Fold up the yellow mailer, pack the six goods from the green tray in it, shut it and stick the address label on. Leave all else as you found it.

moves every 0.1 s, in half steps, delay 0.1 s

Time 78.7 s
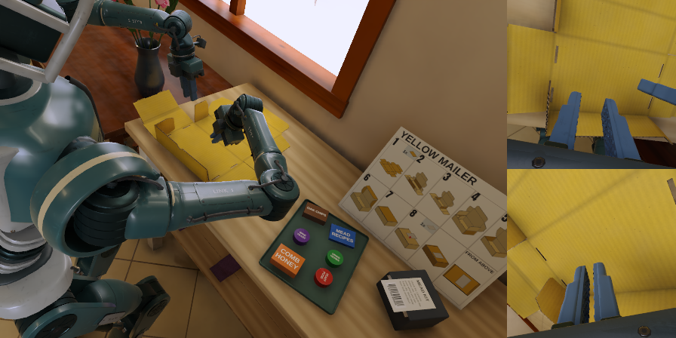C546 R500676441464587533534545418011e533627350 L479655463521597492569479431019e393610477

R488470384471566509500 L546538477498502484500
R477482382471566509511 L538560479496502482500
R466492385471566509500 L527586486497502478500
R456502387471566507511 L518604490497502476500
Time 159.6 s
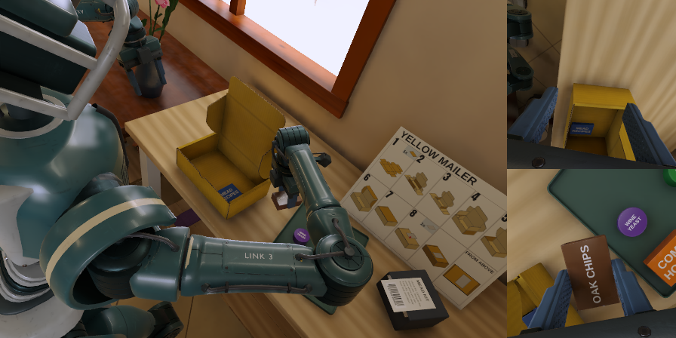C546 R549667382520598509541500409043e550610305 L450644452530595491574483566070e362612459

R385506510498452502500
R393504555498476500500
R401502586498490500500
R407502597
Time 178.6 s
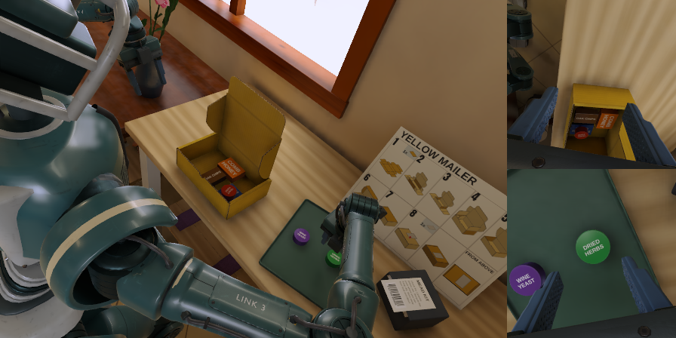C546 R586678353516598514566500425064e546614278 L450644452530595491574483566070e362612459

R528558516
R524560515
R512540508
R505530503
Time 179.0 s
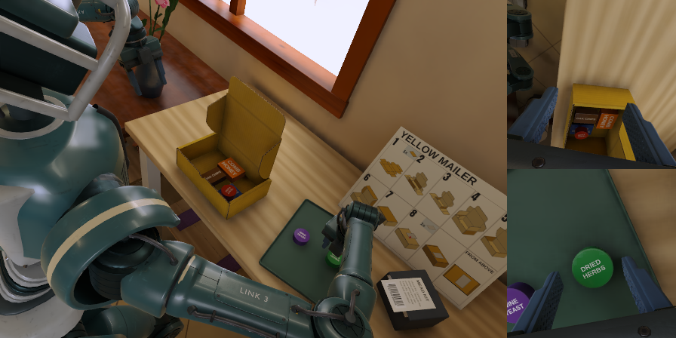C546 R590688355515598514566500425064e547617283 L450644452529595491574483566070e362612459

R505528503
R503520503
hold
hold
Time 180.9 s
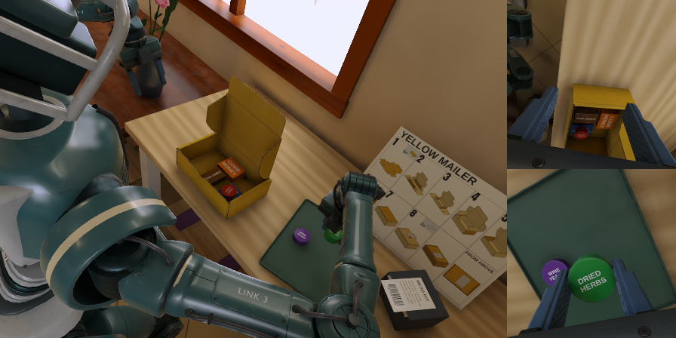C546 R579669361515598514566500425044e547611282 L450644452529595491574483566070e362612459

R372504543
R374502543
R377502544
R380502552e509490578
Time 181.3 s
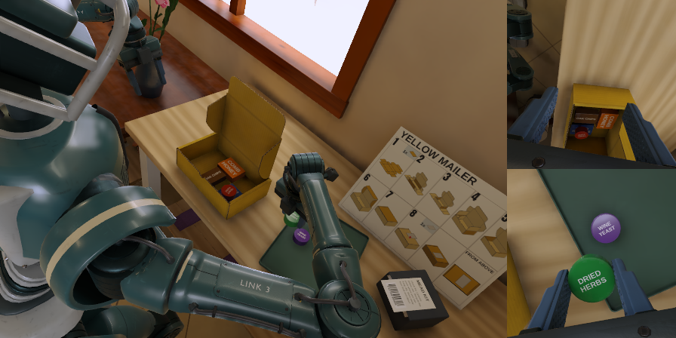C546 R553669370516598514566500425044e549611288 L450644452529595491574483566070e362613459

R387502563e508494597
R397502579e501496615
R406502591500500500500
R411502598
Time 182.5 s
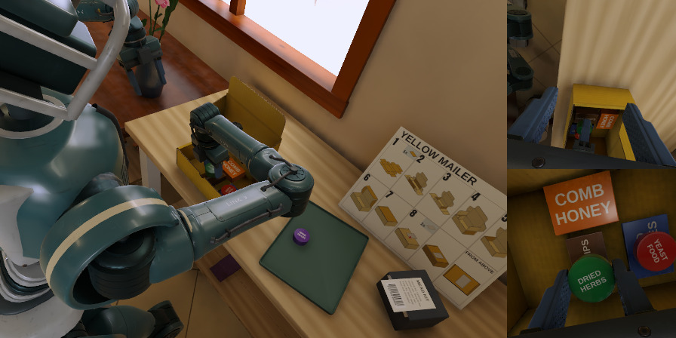C546 R502684415516598513566499425044e536618348 L450644452529595491574483566070e362612459

R502518500
hold
R502504500
hold
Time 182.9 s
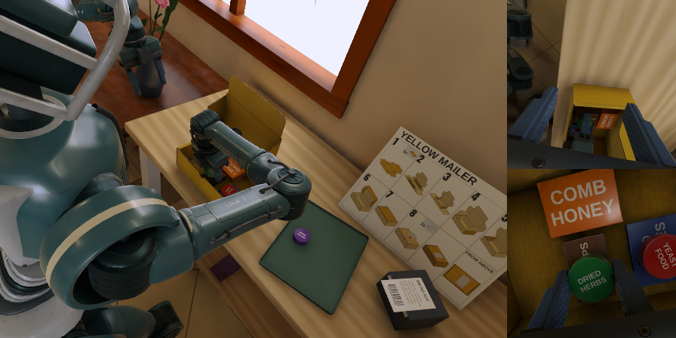C546 R502687415516598514567500425044e536620348 L450644452530595491574483566070e362612459

hold
R500500500500500500514
R500500500500500500512
hold
hold
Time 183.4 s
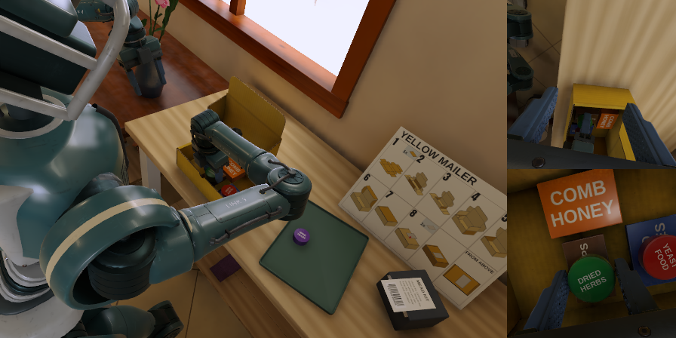C546 R502687415516598514567500425054e536620348 L450644452530595491574483566070e362612459

R500492498
R497446488
R500400473
R531408446
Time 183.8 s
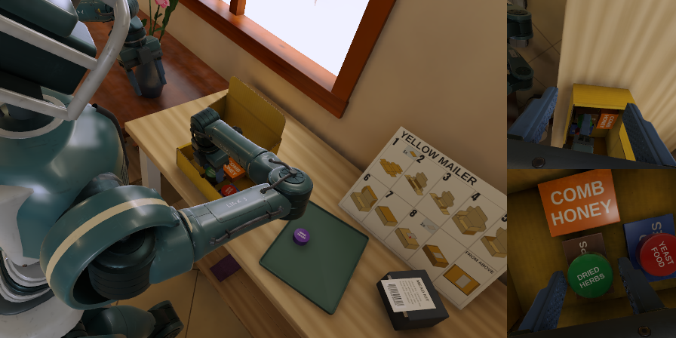C546 R502683414516598514567500425056e537618347 L450644452529595491574483566070e362612459

R567448417500500500504
R590480400
R595494394
R597500392
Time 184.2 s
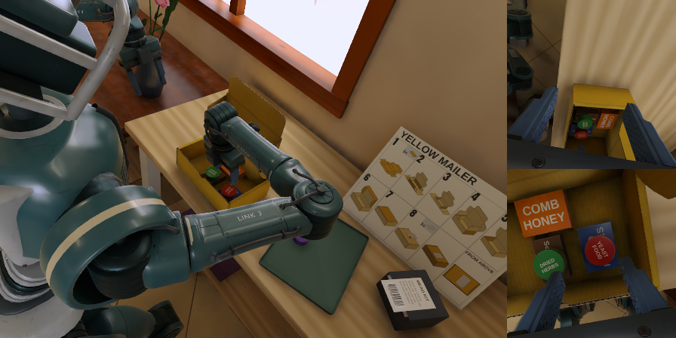C546 R513670399516598515567500425060e546610329 L450644452530595491574483566070e362612459

R598502400498500500504
R612500432
R624500466
R628512477498502500500
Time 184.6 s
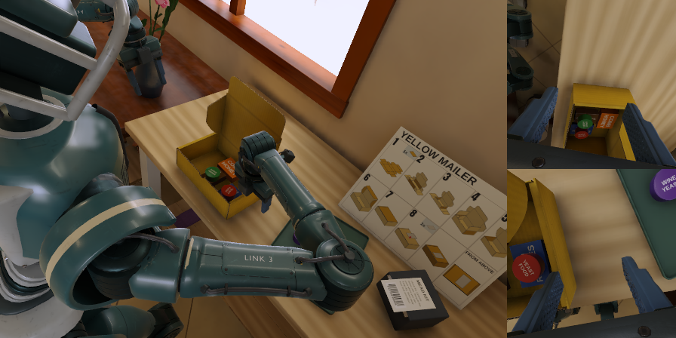C546 R535669380516598515567500426064e550611301 L450644452530595491574483566070e362612459

R620528471
R600542451
R573548440500500500500
R538532459
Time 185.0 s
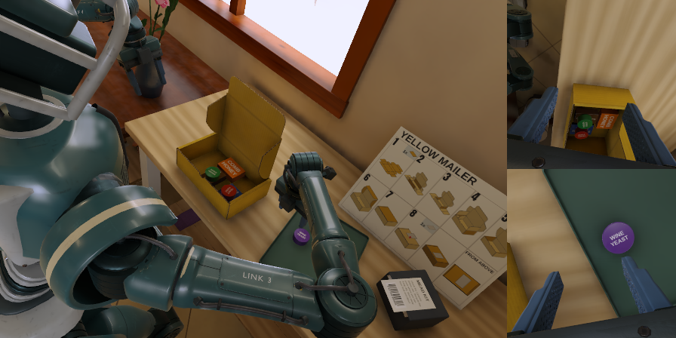C546 R559674372516598514566500425064e549613291 L450644452530595491574483566070e362612459

R513512485
Re500492500 Le500500502
hold
hold
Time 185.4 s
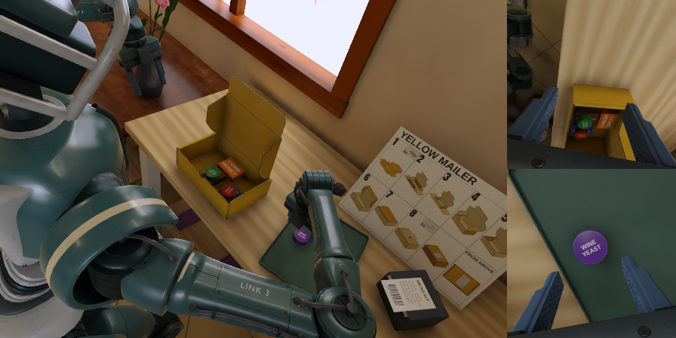C546 R564679367516598514566500425064e548614286 L450644452530595491574483566070e362612459

R513530511
R525554521
R522556517
R512540509
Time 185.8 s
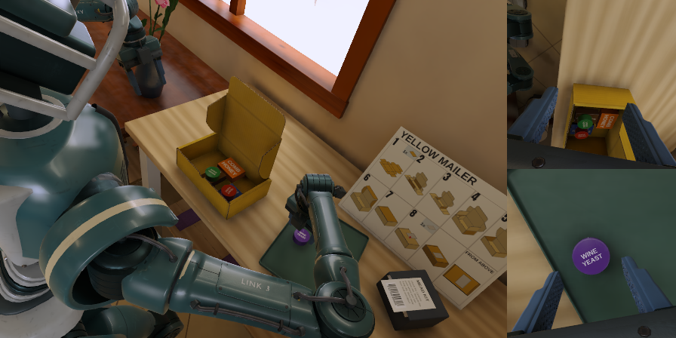C546 R567684369515598514566500425064e549616289 L450644452530595491574483566070e362612459

R505532505
R505530503
R502518502
hold
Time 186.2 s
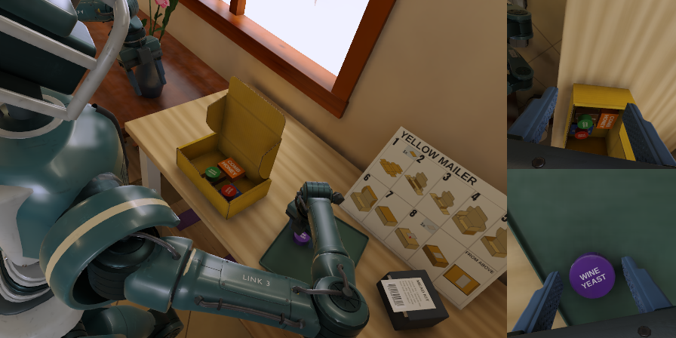C546 R569692370516598514566500425064e549619292 L450644452530595491574483566070e362612459

hold
R500500500500500500468
hold
hold
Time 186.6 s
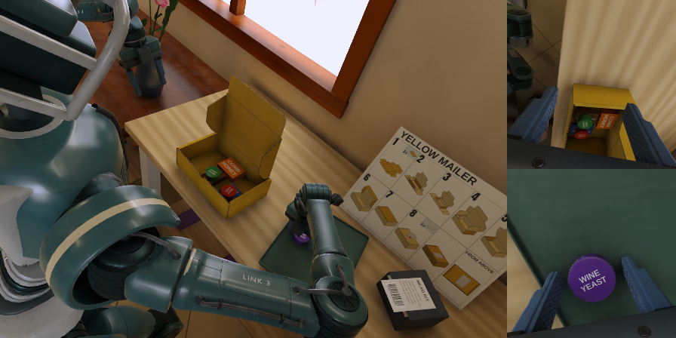C546 R569693370516598514566500425062e549619292 L450644452530595491574483566070e362612459

hold
hold
hold
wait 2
R497446505
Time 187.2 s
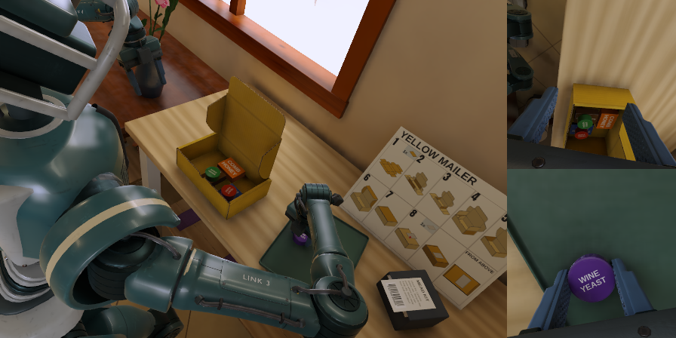C546 R569693370516598514566500425044e549619292 L450644452530595491574483566070e362612459

R490394509
R470378513
R444400515
R410442518e502470516
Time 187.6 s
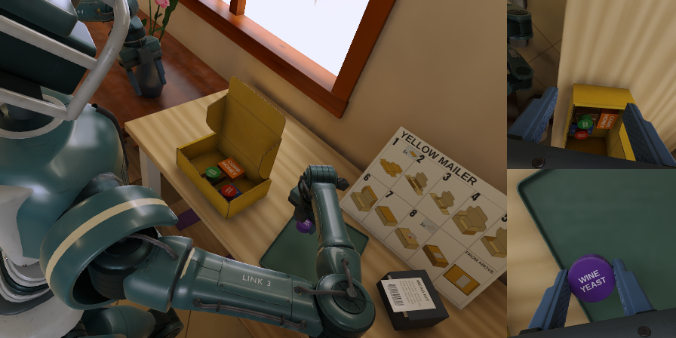C546 R566676372516598514566500425044e549613291 L450644452530595491574483566070e362612459

R384480522
R376500532
R377502546
R390502566
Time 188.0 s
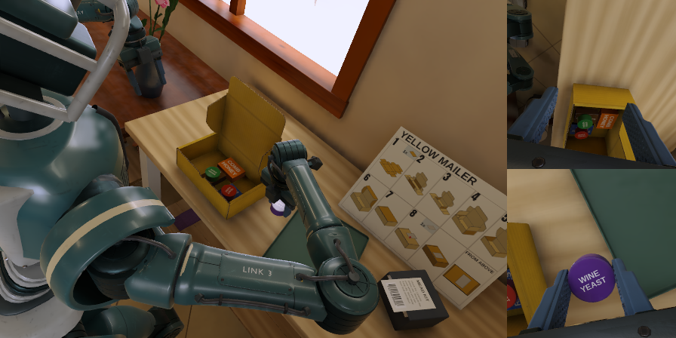C546 R544669377516598514566500425044e550610297 L450644452530595491574483566070e362613459

R403498586
R409496596
R412496600502500500500e469492626
R421498602 Le498498500
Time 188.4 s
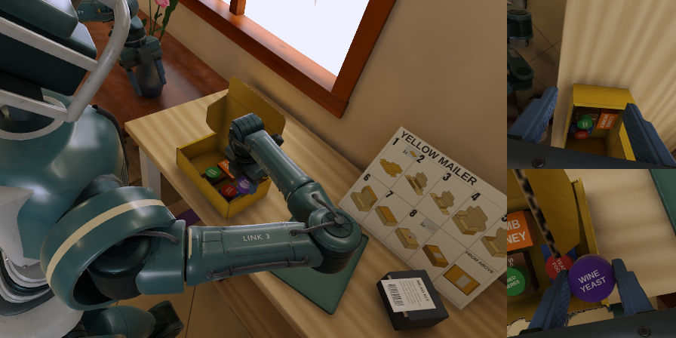C546 R522668394515598513566500425044e548610321 L450644452529595491574483566070e362613459

R436498607
R484506608
R530524604
R543562572
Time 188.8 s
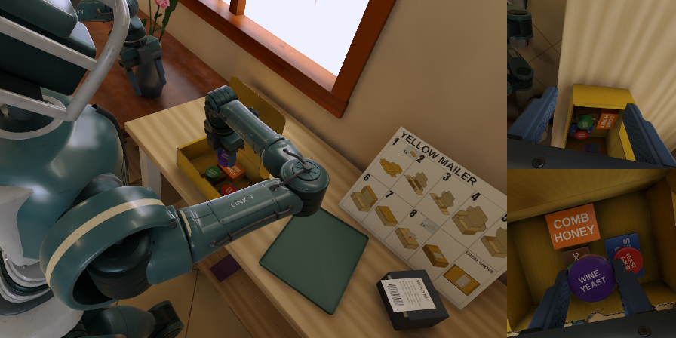C546 R510668417515598513566500425044e539609345 L450644452529595491574483566070e362612459

R528594535
R514586509
R506552501
R504522499
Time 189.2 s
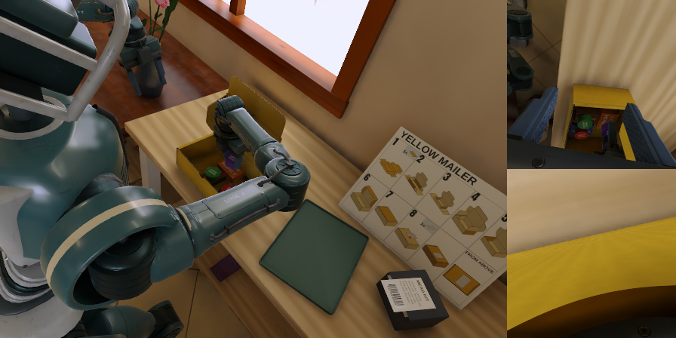C546 R516684426515598514566500425044e535617350 L450644452529595491574483566070e362613459

hold
R502500500
hold
R500500500500500500514
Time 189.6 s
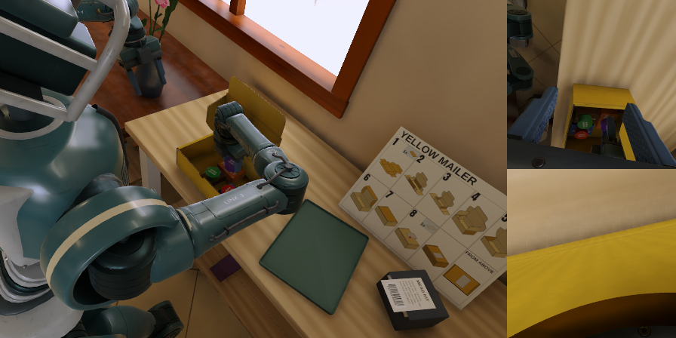C546 R517687426515598514566501425044e535619350 L450644452530595491574483566070e362612459

R500500500500500500511
hold
hold
R500492498
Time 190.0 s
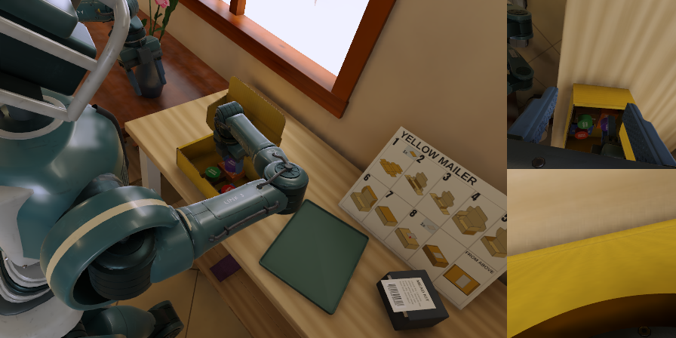C546 R517687426515598514566501425055e535619350 L450644452530595491574483566070e362612459

R490448494
R480406484
R461410454
R453444420500500500493
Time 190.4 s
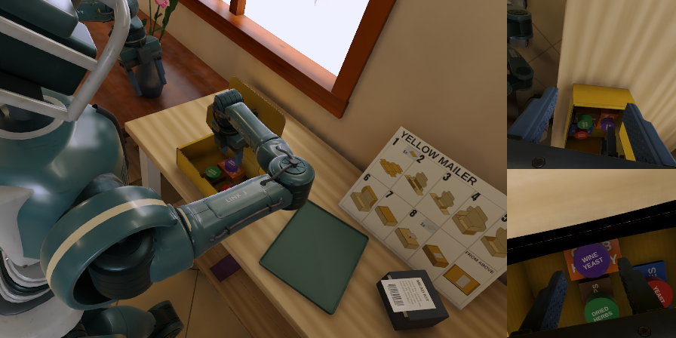C546 R514674424515598515566501425055e536613349 L450644452530595491574483566070e362612459

R485476399
R529494391498500500491
R565504391
R583506397498500500491 L508494498500500498496
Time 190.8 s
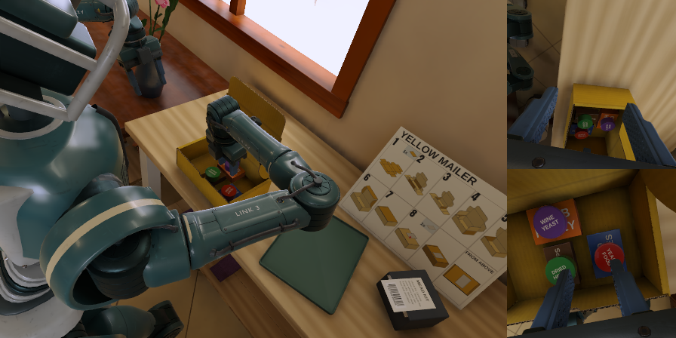C546 R513669403516598515566501425040e543609336 L450644452530595491574483566070e362612459

R590504400 L541470491491500496500
R594502407499500504491 L578442484482502492494
R602496444501500514500 L602428479477502491500
R606492490506500527492 L605424476477502489496
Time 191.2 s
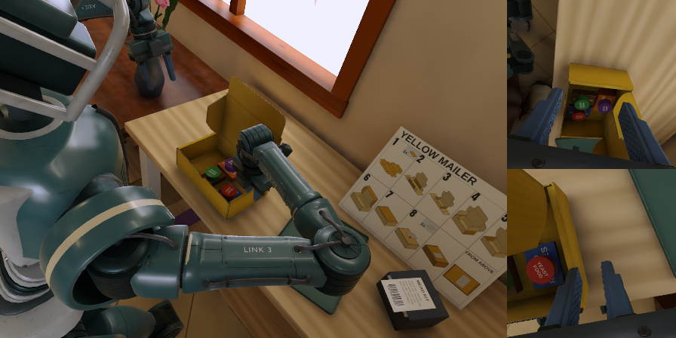C546 R532669383514598515566502425022e550609308 L461636450533593483573486566061e370612463

R596498542511500539500 L601426477477502489500
R577512577515500548493 L598430478477502489495e591476510
R550528595515498550500 L598442478479502488500
R530538598517500547500 L599452477481500488500
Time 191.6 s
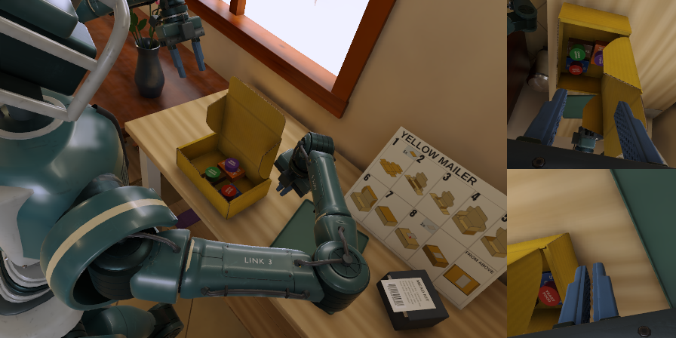C546 R551670393485596524562528427005e550613304 L482621445539586467574492567052e392609467

R500546598517500549495 L605470476479500488493
R461550599518500553500 L615490472477502489500
R436550590516500545500 L615506472479502488500
R436544572510500526500 L597512476483500489500
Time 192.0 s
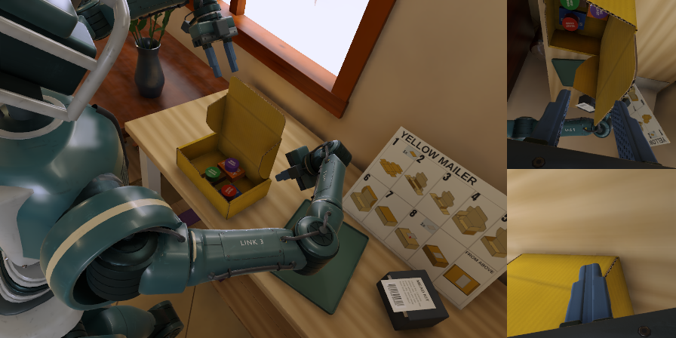C546 R549679413452580535546557432000e546626324 L505616439545576453574497567045e411608466

R451530548505500511500 L568508483488500492500
R475512524 L531504491
R492504508500500500500 L508502498
R498500500
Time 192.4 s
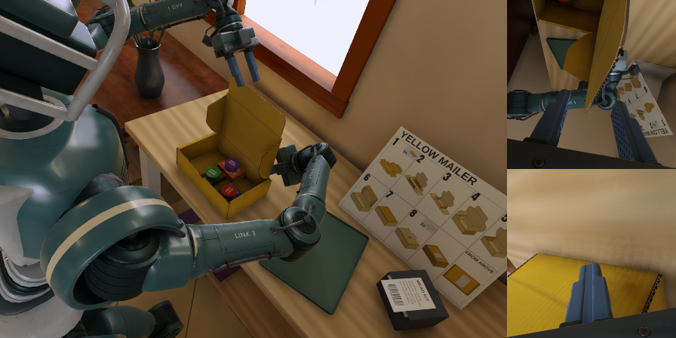C546 R542684421445575537541563434000e542632333 L517617436547571448575499567045e423610463

hold
R497500497 L507510494500500498491
R488500492 L522530481
R485502489 L534546470498498500487
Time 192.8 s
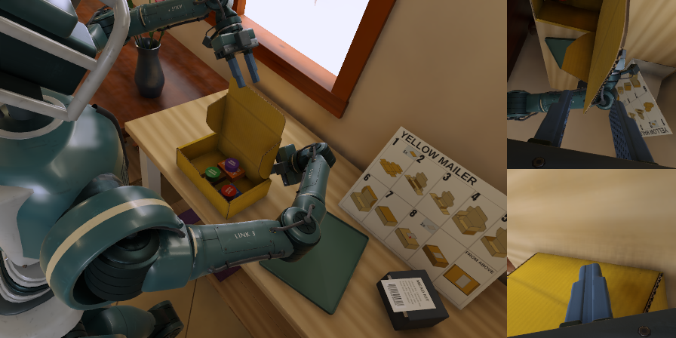C546 R541684421445575537542563434000e542632333 L518618435548570448574498567036e423611463

R487502489500498500500 L536548469
R490500492 L531540474500498500494
L522530481
L515520484500500500478
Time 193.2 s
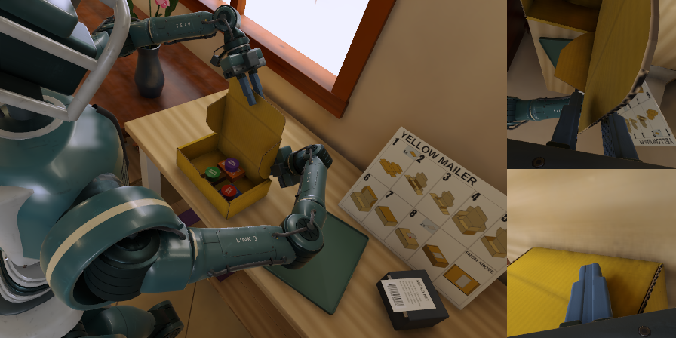C546 R538684419445575537542563435000e543633330 L525628429548570448574499568022e428615461

L506510492
hold
hold
L499508494508500488500
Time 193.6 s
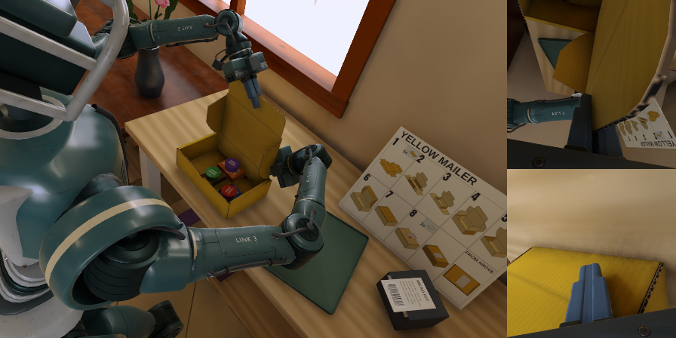C546 R538684419445575537542563435000e543633330 L526629428548571448574499567003e429615460

L491510488527498467500
L485512481544498449500
L483516479551500443500
L483518481551500443500
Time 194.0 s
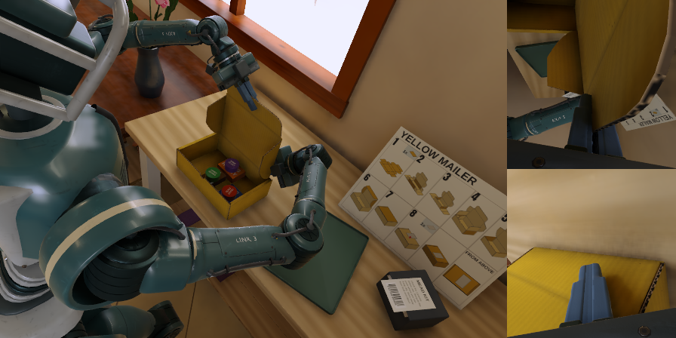C546 R538684419445575537542563435000e543633330 L524629425566566465569466564002e421617463

L484522483551500443500
L484524483551502443500
L486524483549504446500e459574493
L488522484543504453500e468590485
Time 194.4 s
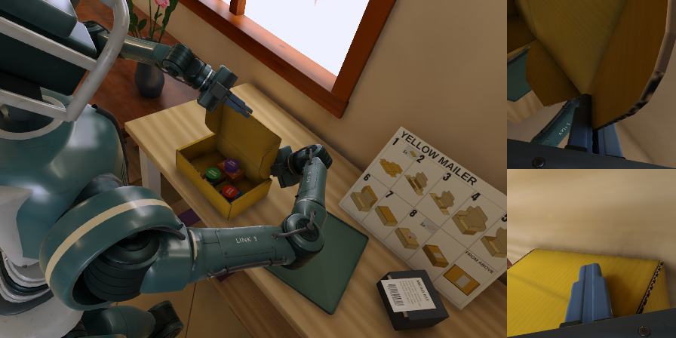C546 R538684419445575537542563435000e543633330 L520632422590543488544420542002e408623466

L493518489531504464500e475578481
L498514492521504475500e481562482
L499512496516504480500e483550481
L499510496516502480500e485556477
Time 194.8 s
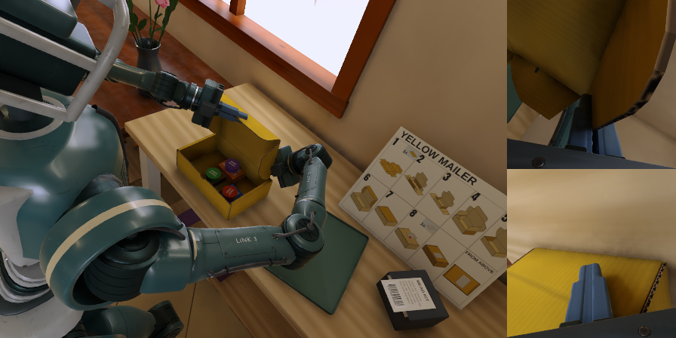C546 R538684419445575537542563435000e543633330 L518635420597522494523405521002e403639462

L499508494516504480500e485592454
L499508494519502477500e485636415
L500510500522500472500e483646387
L499510506525498468500e480620386
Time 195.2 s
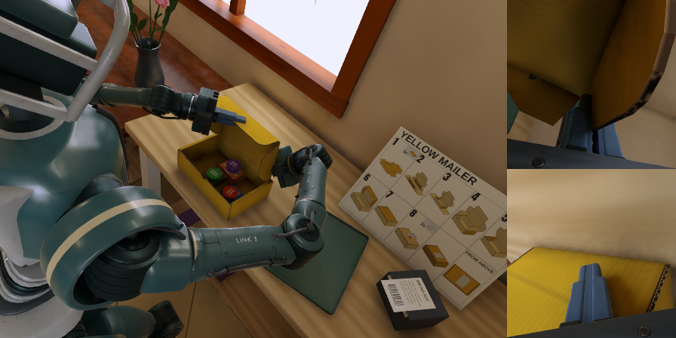C546 R538684419445575537542563435000e543633330 L518637419599509494509401508002e400658453

L499510506527496465500e478590402
L501512506534496460500e478562419
L503516505544496449500e480542439
L501516506547498446500
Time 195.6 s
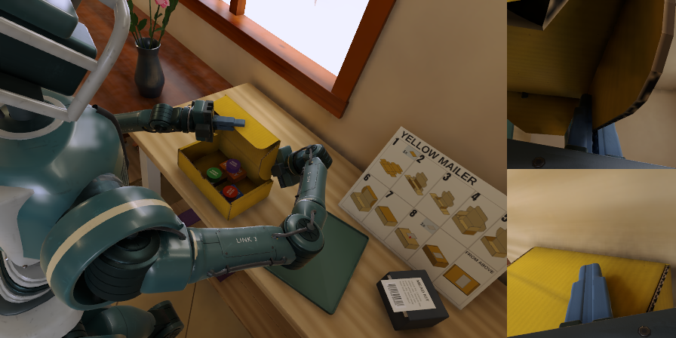C546 R538684419445575537542563435000e543633330 L518640420599484494483403485002e396676434

L501516504542498451500
L501508504528498469500e506496509
L500500500509498488500e506496507
L500490502483498514500
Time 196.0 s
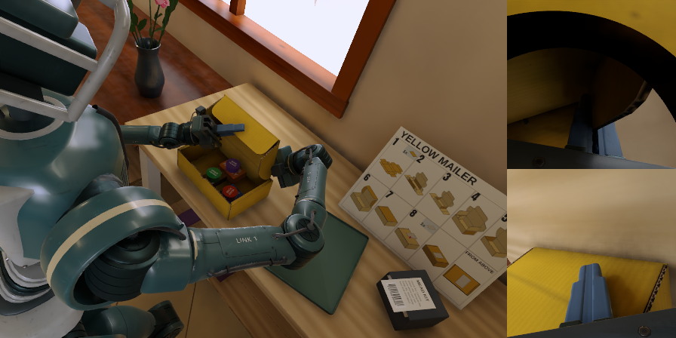C546 R538685419445575537542563435000e543633330 L519643421591460487458418461002e395678431

L500480500462500539514
L500474498450500552507e526536435
L500476498446500553519
L502484500447502555500
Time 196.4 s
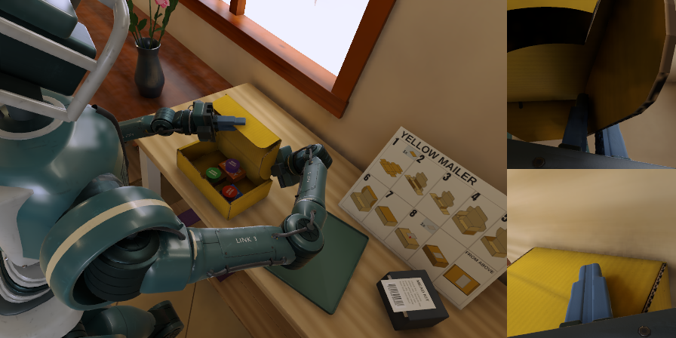C546 R538684419445575537542563435000e543633330 L519638421599485495485402486009e397681425

L505484505449500557526
L481478506457500547500
L440474507472500531514
L427466504483498522500
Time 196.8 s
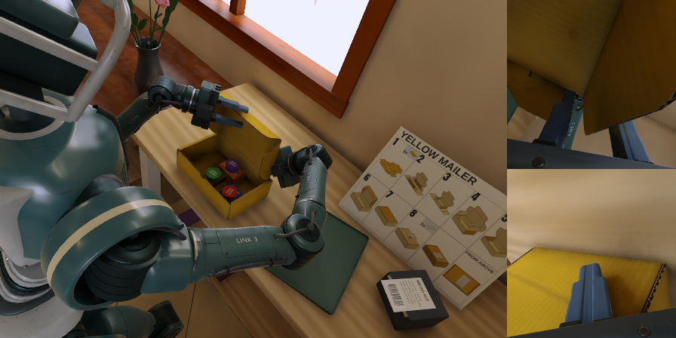C546 R538685419445575537542563435000e543633330 L516634421598519494520404520040e413681421

L446454498488498521504
L477450491489494533500
L499450488487488552500
L517456484486484563500
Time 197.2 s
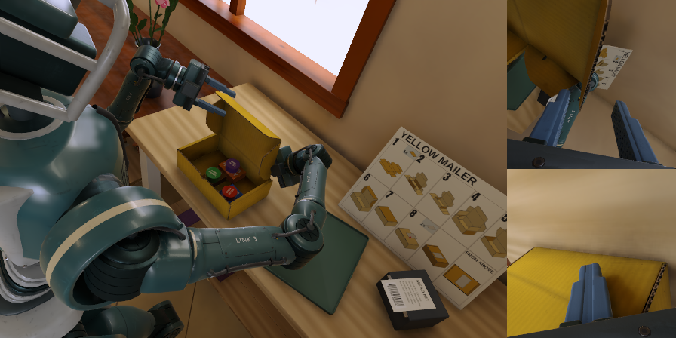C546 R538684419445575537542563435000e543633330 L506624421592538494538412530046e420674431

L529470483486484567500e616352550
L538486485487484569500e583350543
L543502490485482569500e555354537
L547516491484482567504e543366519
